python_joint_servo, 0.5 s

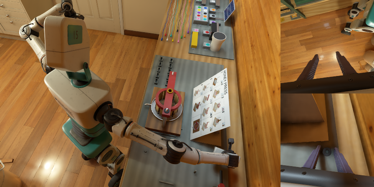R joints 87 78 -121 38 -31 59 -78, 438 -717 29, 47 16 -87, 31 -95 0, 47. L joints 164 77 -131 109 -65 115 -32, 321 410 320, 0 0 -100, -90 -43 0, 62. Torso joints 398. Base. Camera -183 -627 1178, 43 40 -81, 68 -74 0
right.servo_j([1.525, 1.369, -2.112, 0.660, -0.548, 1.037, -1.353])
right.gripper.move(0.047)
left.servo_j([2.868, 1.342, -2.280, 1.911, -1.131, 2.015, -0.556])
left.gripper.move(0.062)
torso.move(0.398)
base.move(0.000, 0.000, 0.000)

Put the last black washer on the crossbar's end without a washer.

right.servo_j([1.530, 1.370, -2.112, 0.662, -0.552, 1.039, -1.351])
right.gripper.move(0.000)
